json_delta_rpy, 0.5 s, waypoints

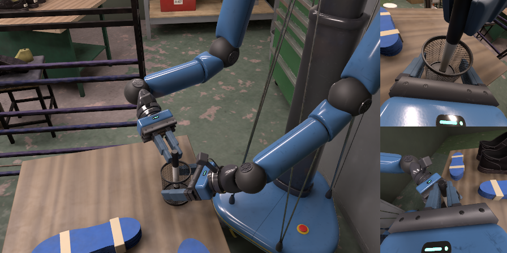R 545 -129 150, 32 88 -35, 94 -35 -1, 19. L 549 -128 50, 31 -86 -41, -94 -34 0, 82. Camera 986 296 728, -60 -50 -62, -63 77 -1

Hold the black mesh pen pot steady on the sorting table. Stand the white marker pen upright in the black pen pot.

{"right": {"position": {"x": 0.6, "y": -0.1, "z": -28.5}, "rotation": {"roll": -0.2, "pitch": 0.0, "yaw": -0.1}, "grip": 0.10}, "left": {"position": {"x": 0.1, "y": -0.1, "z": -0.3}, "rotation": {"roll": -0.1, "pitch": 0.1, "yaw": 0.0}, "grip": 0.79}}
